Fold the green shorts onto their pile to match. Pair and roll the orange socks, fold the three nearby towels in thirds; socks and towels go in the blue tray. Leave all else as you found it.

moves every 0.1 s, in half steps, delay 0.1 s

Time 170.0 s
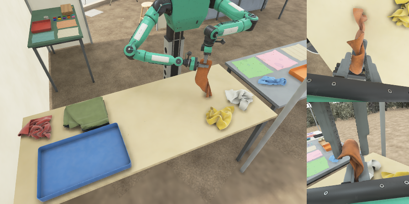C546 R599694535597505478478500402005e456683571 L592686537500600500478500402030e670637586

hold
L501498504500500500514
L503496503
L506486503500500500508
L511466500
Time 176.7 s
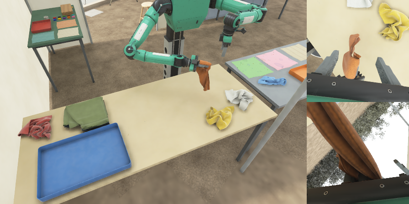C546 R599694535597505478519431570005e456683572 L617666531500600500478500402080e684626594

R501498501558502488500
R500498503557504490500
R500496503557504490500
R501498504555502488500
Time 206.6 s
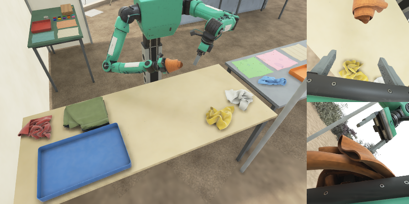C546 R539668502586469460461409485005e411710565 L563653491477597511542500591090e624625561

B500497500
hold
B500499500
B500499500
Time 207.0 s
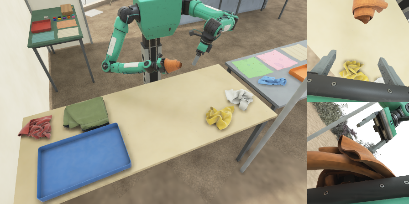C546 R539668502586469460461409485005e411710564 L563653491477597511542500591090e624625561

B500497500
B501496500
B501495500
B501494500
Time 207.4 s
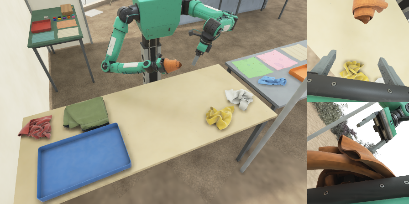C546 R537668501586469460461409485005e409710563 L561653490476597511542500591090e622625560

B501493500
B501492500
B501491500
B502490500
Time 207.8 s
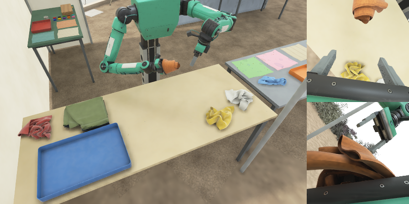C546 R534668499586469460461409485005e406710562 L558653488476597511542500591090e619625559

B502490500
B501490500
B501490500
B502490500
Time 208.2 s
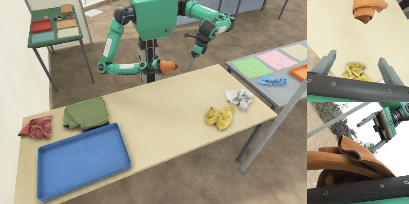C546 R530668497586469460461409485005e402710560 L554653486477597511542500591090e615625557

B502490500
B501490500
B501491500
B501492500
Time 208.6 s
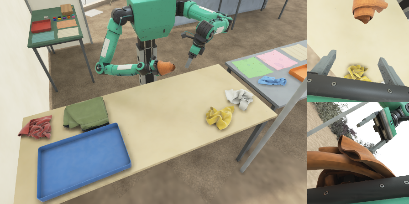C546 R526668495586469460461409485005e399710558 L550653484477597511542500591090e612625555

B501493500
B501494500
B501496500
B501497500
